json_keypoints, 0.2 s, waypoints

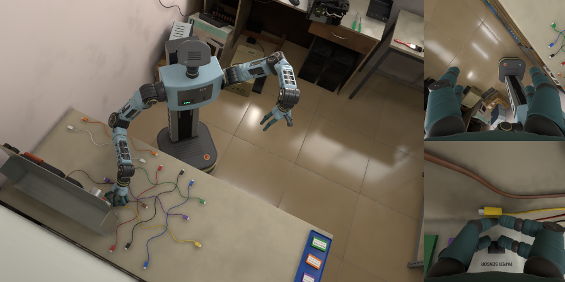R 481 -560 20, 50 -50 -71, 71 71 0, 0, tips 1 0 132, 19 13 106, -19 13 106, -19 -13 106. L 454 299 461, 0 0 -100, 0 -100 0, 112, tips 19 66 131, 19 -66 131, -19 -66 131, -19 66 131. Base. Camera 1050 -345 1730, -41 22 -89, 32 94 8
{"right": {"points": [421.6, -499.8, 105.2, 474.2, -567.2, 20.4, 488.4, -553.1, 20.4], "thumb": [1.3, 0.2, 132.1], "index": [18.6, 12.8, 105.7], "middle": [-18.6, 12.9, 105.8], "ring": [-18.6, -12.6, 105.6]}, "left": {"points": [454.7, 298.7, 581.0, 454.6, 232.8, 461.0, 454.4, 364.5, 461.0], "thumb": [18.6, 66.1, 131.0], "index": [18.6, -66.1, 131.1], "middle": [-18.6, -66.1, 131.1], "ring": [-18.6, 66.1, 131.0]}, "base": [0.0, 0.0, 0.000]}

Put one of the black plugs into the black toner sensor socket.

{"right": {"points": [425.0, -486.7, 101.6, 477.7, -554.1, 16.9, 491.9, -540.0, 16.8], "thumb": [1.1, 0.1, 132.1], "index": [18.6, 13.2, 106.2], "middle": [-18.6, 13.1, 106.2], "ring": [-18.6, -12.7, 105.5]}, "left": {"points": [454.5, 298.8, 581.0, 454.5, 232.9, 461.0, 454.3, 364.6, 461.0]}, "base": [0.0, -0.1, 0.001]}
